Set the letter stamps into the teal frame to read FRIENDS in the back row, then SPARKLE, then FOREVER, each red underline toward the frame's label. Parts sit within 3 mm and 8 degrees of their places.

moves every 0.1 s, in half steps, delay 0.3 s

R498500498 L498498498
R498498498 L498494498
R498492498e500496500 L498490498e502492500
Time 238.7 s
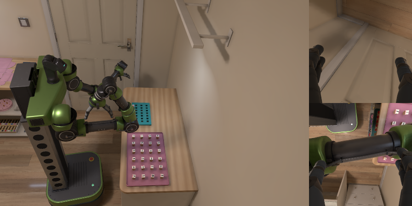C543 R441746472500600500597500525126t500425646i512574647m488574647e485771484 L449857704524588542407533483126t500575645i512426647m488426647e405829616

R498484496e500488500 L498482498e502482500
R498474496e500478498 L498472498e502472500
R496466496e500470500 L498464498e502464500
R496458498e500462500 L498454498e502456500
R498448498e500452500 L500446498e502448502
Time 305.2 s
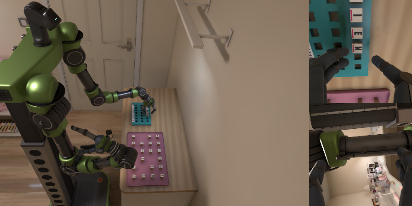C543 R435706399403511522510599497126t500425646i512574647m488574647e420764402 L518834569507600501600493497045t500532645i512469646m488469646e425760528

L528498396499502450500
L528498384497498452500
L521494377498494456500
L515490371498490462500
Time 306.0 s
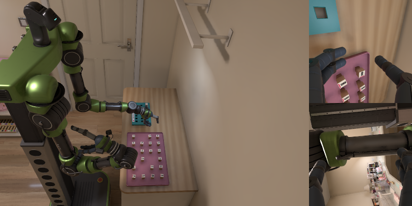C543 R435706399403511522510599497126t500425646i512574647m488574647e420764402 L529830536555584502584446494052t500535645i512466646m488466646e405764516

L482498363494486506500
L477504367495488516500
L469512370495490526500
L463514368494494536500
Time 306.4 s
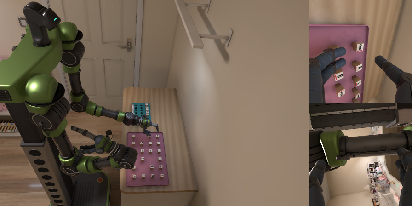C543 R435706399403511522510599497126t500425646i512574647m488574647e420764402 L528829514558581506581441502052t500535645i512466646m488466646e400764515

L459512372494498544500
L455506378493502548500
L456502388493508550500
L456502400493512550500
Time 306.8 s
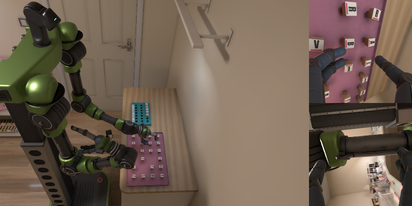C543 R435706399403511522510599497126t500425646i512574647m488574647e420764402 L524830493546588507588453509052t500535645i512466646m488466646e403764514

L459506412495518548500
L464512424497520546500
L471520442496518538500
L478524459498514530500
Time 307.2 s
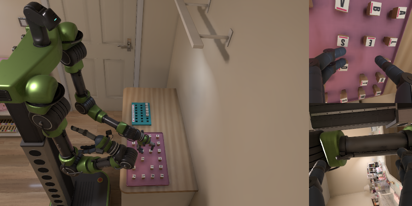C543 R435706399403511522510599497126t500425646i512574647m488574647e420764402 L516831475521598503597479507052t500535645i512466646m488466646e410764511

L487520477
L493510490
L496504498
hold
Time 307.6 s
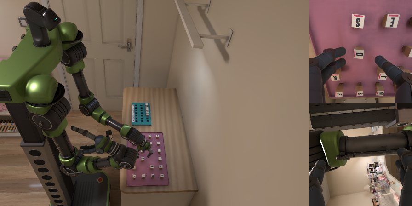C543 R436706399403511522510599497126t500425646i512574647m488574647e420764402 L511835466501600501600499497052t500535645i512466646m488466646e418762506

hold
hold
L498512502t500492500i500508500m500508500
L498526504t500488500i500512500m500512500
L498532504t500488500m500512500
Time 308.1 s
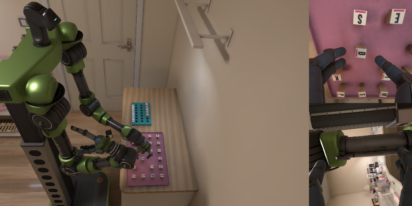C543 R435706399403511522510599497126t500425646i512574647m488574647e420764402 L511836465498600500600502496052t500535645i512466646m488466646e419762505

L500530502t500488500i500512500m500512500
L500522502
L498514502t500496499i500503500m500503500
Lt500497500i500502500m500502500
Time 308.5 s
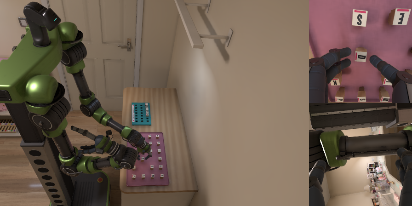C543 R435706399403511522510599497126t500425646i512574647m488574647e420764402 L511840465498600500600502497031t500524645i512476646m488476646e420762505

Lt500497499
Lt500493498i500506498m500506498
Lt500489496i500509497m500510497
L498496500t500488495i500510496m500511496
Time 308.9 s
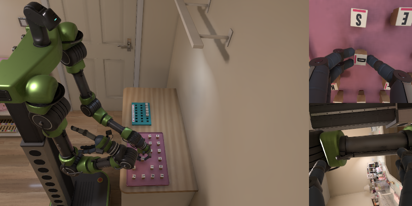C543 R435706399403511522510599497126t500425646i512574647m488574647e420764402 L511842465498600500600502497020t500519645i512481647m488481647e421762505

L498488500i500509497
L498466502t500489496i500509497
L500444506498500496500
L509432520499494484500
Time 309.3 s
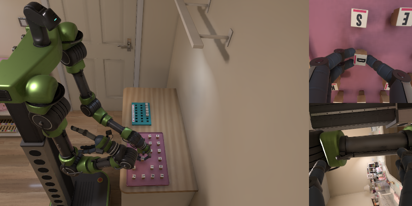C543 R435706399403511522510599497126t500425646i512574647m488574647e420764402 L511842465499600500600501497017t500517645i512483646m488483646e421762505

L516432537498486470500
L523450555500482460500
L530468566499480454500
L534484578501484450500
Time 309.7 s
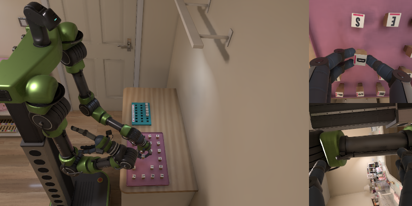C543 R436706399403511522510599497126t500425646i512574647m488574647e420764402 L512834467503600500600497498017t500517645i512483646m488483646e418762506

L537494588503488448500
L540498600503494448500
L540498610503500450500
L537494616504504456500
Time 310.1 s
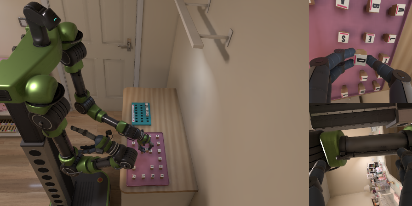C543 R435706399403511522510599497126t500425646i512574647m488574647e420764402 L518829478528596501596472508017t500517645i512483646m488483646e410764511

L529490617502508464500
L521490623503514474500
L517490631501516484500
L510494640502518494500
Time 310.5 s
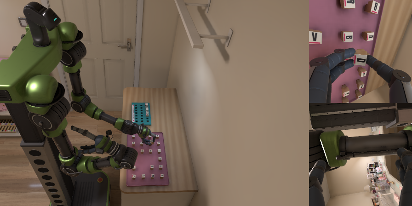C543 R435706399403511522510599497126t500425646i512574647m488574647e420764402 L525828495552585503585447508017t500516645i512483646m488483646e402764515

L504498642502518502500
L496504634503516514500
L489510627503514526500
L481512625504510536500
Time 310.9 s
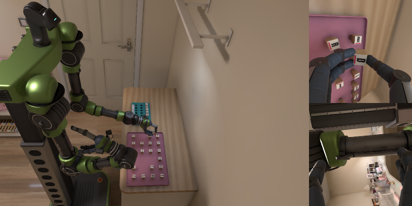C543 R435706399403511522510599497126t500425646i512574647m488574647e420764402 L529827516560580498580440501017t500516645i512483646m488483646e399764515

L473508626504506544500
L469504620505500550500
L466502610505494554500
L467500598505486554500
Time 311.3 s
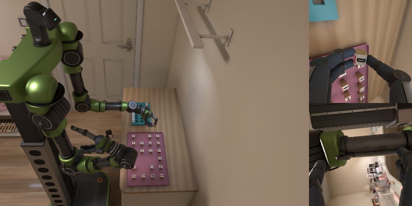C543 R435706399403511522510599497126t500425646i512574647m488574647e420764402 L527828537549587495587451493017t500516645i512483646m488483646e405764515

L467502588503482552500
L470512578503478550500
L474524568503478546500
L481540547502482536500
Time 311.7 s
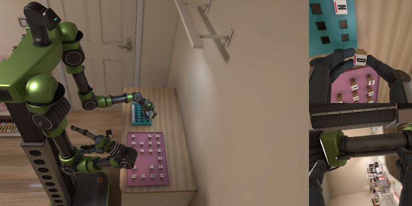C543 R435706399403511522510599497126t500425646i512574647m488574647e420764402 L522829554523597497597477496017t500516645i512483646m488483646e414763520

L488546529501488524500
L493538512
hold
hold
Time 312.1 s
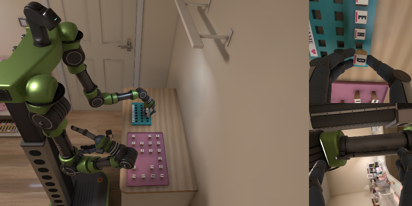C543 R436706399403511522510599497126t500425646i512574647m488574647e420764402 L518834564499600499600501507017t500516645i512483646m488483646e424761525

hold
hold
hold
hold
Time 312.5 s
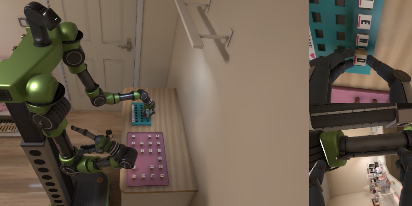C543 R435706399403511522510599497126t500425646i512574647m488574647e420764402 L517837565496600499600504508017t500516645i512483646m488483646e427760527

hold
L500502498500496498500
L500504498500494498500
L498510496
L498512498500496500500
L498514498
L500512500
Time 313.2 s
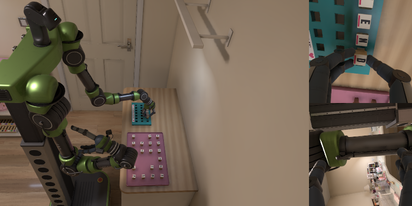C543 R435706399403511522510599497126t500425646i512574647m488574647e420764402 L517838565496600499599504510017t500516645i512483646m488483646e427760527

L498514500
L498514500
L498514500
L498512500
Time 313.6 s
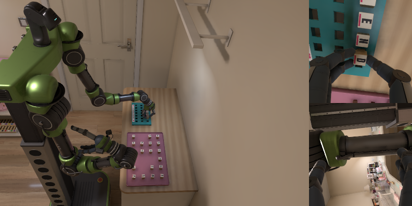C543 R435706399403511522510599497126t500425646i512574647m488574647e420764402 L517840565496600499599504511017t500516645i512483646m488483646e427760527

hold
Lt500490497m500511496
hold
hold
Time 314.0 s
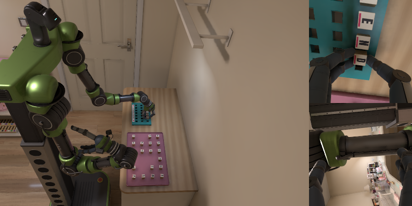C543 R435706399403511522510599497126t500425646i512574647m488574647e420764402 L517843565496600499599504511017t500516645i512483646m488483646e428760527

Lt500494498i500506498m500507498
L498496500t500499500i500501500m500501500
L498492500t500501500i500499500m500499500
L498486498t500502500i500497500m500497500
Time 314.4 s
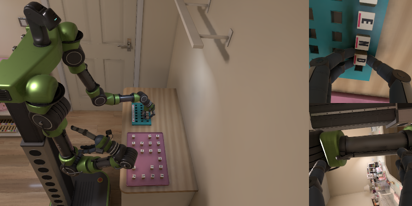C543 R435706399403511522510599497126t500425646i512574647m488574647e420764402 L517843565496600499599504511017t500517645i512483646m488483646e428760527

L498466496500502496500t500503500i500496500m500496500
L499448490500504492500t500507500i500494500m500494500
L506440470499508480500t500515500i500486500m500486500
L515446447498512470500t500514500
L522460425496516460500i500490500
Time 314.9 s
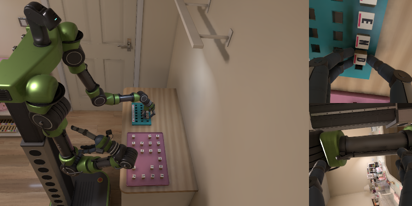C543 R436706399403511522510599497126t500425646i512574647m488574647e420764402 L517841565497600499599504511022t500519645i512480646m488480646e427760527

L527476410495518454500
L528488394493516452500t500502500m500498500
L530496384489512453500
L529498372487508455500
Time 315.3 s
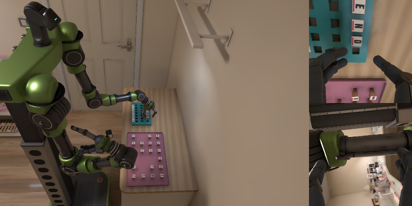C543 R435706399403511522510599497126t500425646i512574647m488574647e420764402 L520833558510599498599490505049t500534645i512468646m488468647e419762523

L529500366486504459500
L522498361486500463500
L518496361486498467500
L512494359489496475500
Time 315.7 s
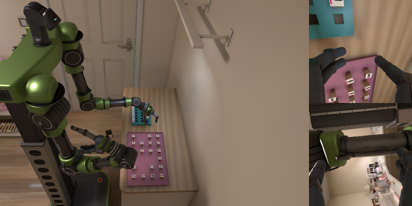C543 R435706399403511522510599497126t500425646i512574647m488574647e420764402 L526831540535593492594465499052t500535645i512466646m488466647e410764517

L506492357489494481500
L502490356487492487500
L500490356487492491500
L496490354488492495500
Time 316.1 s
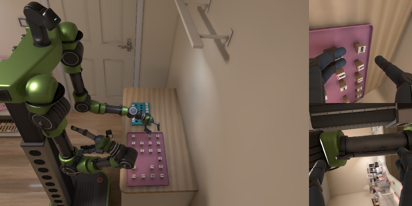C543 R435706399403511522510599497126t500425646i512574647m488574647e420764402 L530831517552584486585447502052t500535645i512466646m488466647e405764515

L492492354490490499500
L488498354490490507500
L482504357491488515500
L474510357493488524500
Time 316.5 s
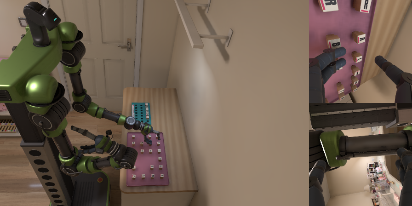C543 R435706399403511522510599497126t500425646i512574647m488574647e420764402 L531830494558580484581443509052t500535645i512466646m488466647e404764514

L466510360494488532500
L460508364496492540500
L455506370499494546500
L455502380501498550500
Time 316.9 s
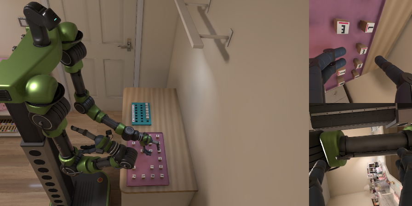C543 R435706399403511522510599497126t500425646i512574647m488574647e420764402 L529830471555582484583448518052t500535645i512466646m488466647e410764511

L454502390501502552500
L457504404503506552500
L459510416505510550500
L466518436504510542500
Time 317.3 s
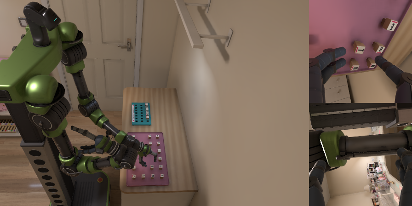C543 R435706399403511522510599497126t500425646i512574647m488574647e420764402 L522831450536592485592468522052t500535645i512466646m488466647e419762503

L475524455504508530500
L485520477503506518500
hold
L496502498
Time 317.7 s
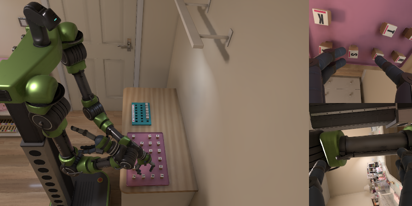C543 R436706399403511522510599497126t500425646i512574647m488574647e420764402 L516833436509599487598494518052t500535645i512466646m488466647e428758493

hold
hold
hold
L500512502t500492500i500508500m500508500
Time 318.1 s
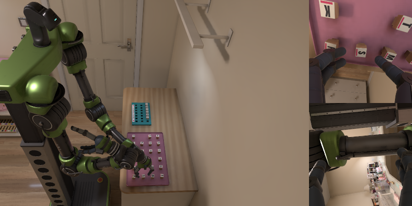C543 R435706399403511522510599497126t500425646i512574647m488574647e420764402 L514836432501599488599501515052t500535645i512466646m488466647e432756490

L500526502t500488500i500512500m500512500
L500532504t500488500m500512500
L498530502498498500500t500488500i500511500m500512500
L498522502i500508500
L498514502t500496499i500503499m500503499
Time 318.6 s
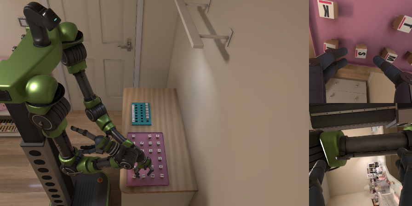C543 R435706399403511522510599497126t500425646i512574647m488574647e420764402 L514838432501599488599501515041t500530645i512471646m488471647e433755489

L498506502500500500500t500497500i500502500m500503500
Lt500500501i500504500m500501500
Lt500501500m500499500
Lt500501500i500501500m500499500
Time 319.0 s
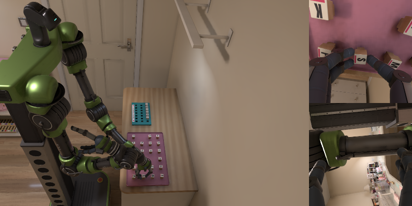C543 R436706399403511522510599497126t500425646i512574647m488574647e420764402 L514842433500599487599502516020t500519645i512481646m488482647e434755488

L498494502t500493498i500501499m500504499
L498488502t500488496i500504498m500508498
L498466502t500486495i500509497m500511497
L500446506498500496500t500490496i500511496
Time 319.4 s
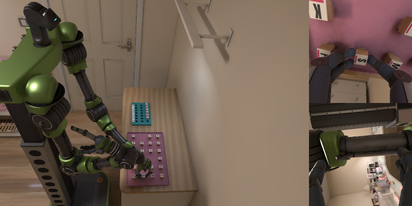C543 R435706399403511522510599497126t500425646i512574647m488574647e420764402 L514842433500599488599502516020t500520646i512483647m488481647e434754488

L507434522495496484500i500514495
L518434543492492470500t500491497m500503499
L526450563490490461500i500514495
L532466576489492455500
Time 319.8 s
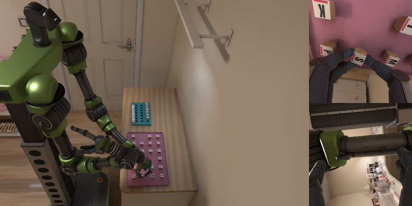C543 R436706399403511522510599497126t500425646i512574647m488574647e420764402 L514838433501599487599501516012t500514644i512482646m488488645e433755489

L535482588491494450500
L538492598493498450500
L538498612495504450500
L539498624497508452500
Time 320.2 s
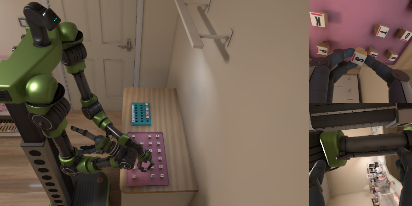C543 R435706399403511522510599497126t500425646i512574647m488574647e420764402 L518830441520597483597484521011t500514644i512482646m488489645e423760498

L534498634500510458500
L528496639502512466500
L520494641505514474500
L514494643505514482500
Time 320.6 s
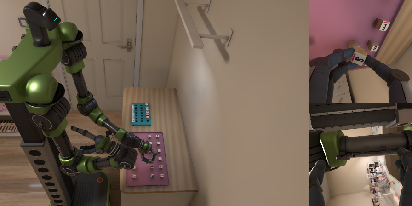C543 R435706399403511522510599497126t500425646i512574647m488574647e420764402 L526829458545587480589459521011t500514644i512482646m488489645e414763508

L508494646507514490500
L504496646508512498500
L498498646508512502500
L494500647508510508500
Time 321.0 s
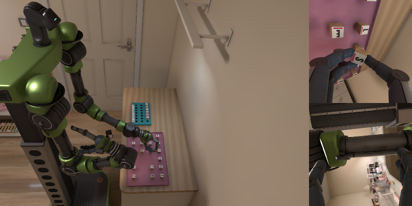C543 R435706399403511522510599497126t500425646i512574647m488574647e420764402 L531828480557579477582445514011t500514644i512482646m488489645e406764513

L488502647511510513500
L482506645511508523500
L476506644512506531500
L470504642512504537500
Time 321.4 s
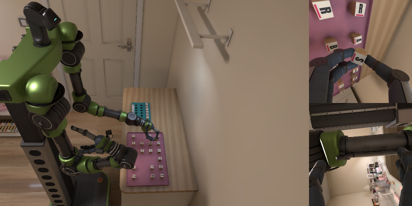C543 R435706399403511522510599497126t500425646i512574647m488574647e420764402 L531827503556580476583444506011t500514644i512482646m488489645e404764515

L466502638512500543500
L465500630513498547500i500515495m500502500
L465500618511492549500
L466504606509488550500
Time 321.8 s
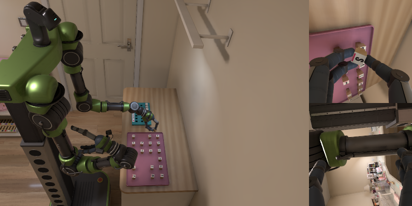C543 R435706399403511522510599497126t500425646i512574647m488574647e420764402 L528828526543588479590456499011t500514644i512482646m488489645e408764516

L467512594507484548500
L471524582505484546500
L479538557504486536500
L486546535503492524500
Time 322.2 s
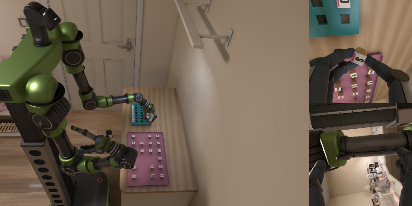C543 R435706399403511522510599497126t500425646i512574647m488574647e420764402 L522829546519597484598481500011t500514644i512482646m488489646e416763521

L493538514
L496522506500498504500
L498506500
hold
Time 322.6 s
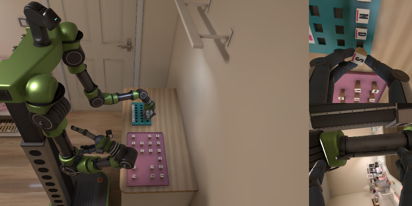C543 R436706399403511522510599497126t500425646i512574647m488574647e420764402 L518835557499599487600502508011t500514644i512482646m488489646e425761526

hold
hold
hold
L498500500500498500500
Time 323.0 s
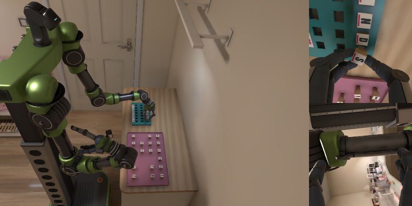C543 R435706399403511522510599497126t500425646i512574647m488574647e420764402 L518837558497599487600504509011t500514644i512482646m488489646e426760527

L500498500500486502500
L500498500498474504500
L502498500496464506500
L502498500496460506500
L500502500496470506500
L500506500t500491497i500515494
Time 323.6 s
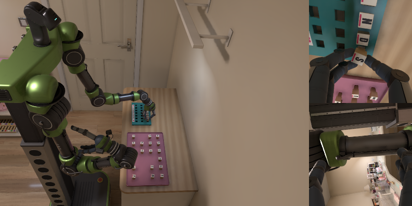C543 R435706399403511522510599497126t500425646i512574647m488574647e420764402 L518837558497599487599505514011t500514644i512482646m488489646e426760526

L500510498
L500512498500498500500
L498512498
L498512498
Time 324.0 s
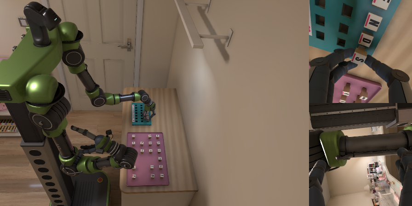C543 R435706399403511522510599497126t500425646i512574647m488574647e420764402 L518838558496599484595509531011t500514644i512482646m488489646e427760526

L498512498
L500514498
L498514498
L498514498
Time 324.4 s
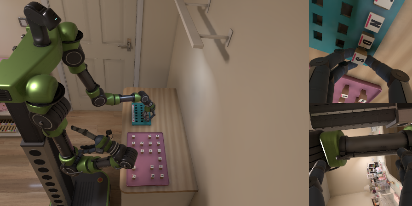C543 R435706399403511522510599497126t500425646i512574647m488574647e420764402 L518840557496599484594509532011t500514645i512483646m488489645e428760526

hold
hold
L498502500
hold
